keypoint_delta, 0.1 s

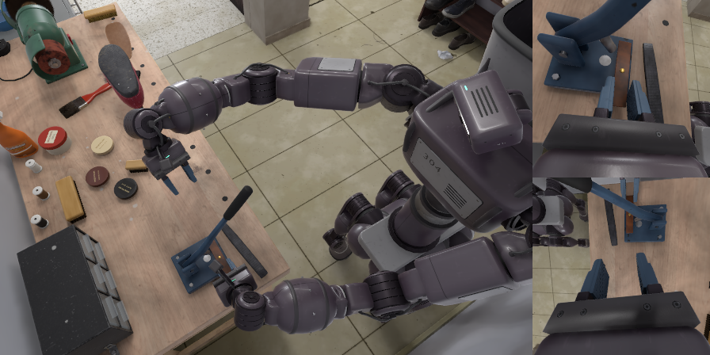R -234 758 411, 37 81 -45, -76 0 -65, 44. L -137 939 239, -43 56 70, 85 0 52, 22. Camera 1876, -2 87 49, 100 3 0

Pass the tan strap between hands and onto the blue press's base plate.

R500500500 L497500505481500488518500511
